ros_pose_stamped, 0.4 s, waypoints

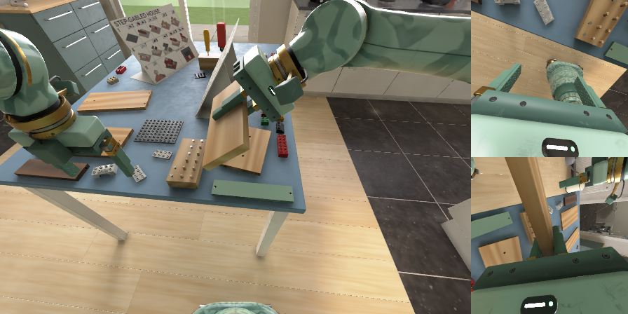R 470 23 267, 0 77 -64, 1 64 77, 15. L 403 276 187, 1 0 -100, -1 -100 0, 107. Base. Head 0 50. Camera 191 -1 482, 64 0 -77, 0 -100 0
right_pose: {position: {x: 0.4698, y: 0.0232, z: 0.2675}, orientation: {x: -0.004, y: -0.906, z: -0.423, w: 0.004}}
right_gripper: {position: 0.0146}
left_pose: {position: {x: 0.4027, y: 0.2762, z: 0.1872}, orientation: {x: -1.000, y: 0.003, z: -0.005, w: 0.001}}
left_gripper: {position: 0.1066}
base: {forward: 0.0000, left: 0.0000, turn_left: 0.000}
head: {pan: -0.001, tilt: 0.874}

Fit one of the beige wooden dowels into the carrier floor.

right_pose: {position: {x: 0.4689, y: 0.0236, z: 0.2683}, orientation: {x: -0.004, y: -0.906, z: -0.423, w: 0.003}}
right_gripper: {position: 0.0000}
left_pose: {position: {x: 0.4019, y: 0.2767, z: 0.1875}, orientation: {x: -1.000, y: 0.003, z: -0.005, w: 0.001}}
base: {forward: -0.0159, left: -0.0762, turn_left: -0.077}
